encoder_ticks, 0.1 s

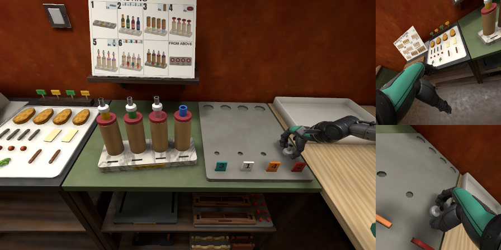R joints 78 95 -100 90 80 -26 19, 435 -583 42, 1 1 -100, 96 -27 1, 48, tips 15 15 124, 24 78 126, 6 78 126, -10 41 66, -21 39 59. L joints 79 99 -66 126 78 -62 32, 431 369 242, 0 0 -100, -100 0 0, 96, tips 15 12 123, 21 -106 124, 4 -106 125, -13 -107 122, -28 -104 102. Torso joints 270. Base. Head -22 33. Camera 126 -33 536, 72 -31 -62, -37 -93 4
2936,3131,915,3073,2959,1750,2262,48,15,15,124,24,78,126,6,78,126,-10,41,66,-21,39,59,2946,3171,1299,3485,2933,1338,2415,96,15,12,123,21,-106,124,4,-106,125,-13,-107,122,-28,-104,102,270,0,0,2048,1803,2426

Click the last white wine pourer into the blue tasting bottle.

2930,3125,909,3068,2953,1761,2270,48,15,15,124,23,78,126,6,78,126,-10,41,66,-21,39,60,2946,3171,1299,3485,2933,1338,2415,96,15,12,123,21,-106,124,4,-106,125,-13,-107,122,-28,-104,102,270,0,0,2048,1804,2425
